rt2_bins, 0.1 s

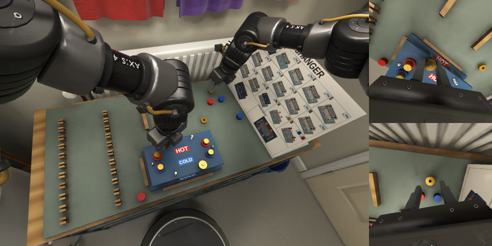R 676 -276 74, 16 6 -98, 34 -94 0, 46. L 470 0 101, 0 0 -100, 42 -91 0, 27. Base. Camera 267 73 638, 42 -25 -87, -32 -94 12

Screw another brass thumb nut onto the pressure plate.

0 129 128 121 128 128 128 149 128 128 128 128 128 128 255 128 128 128
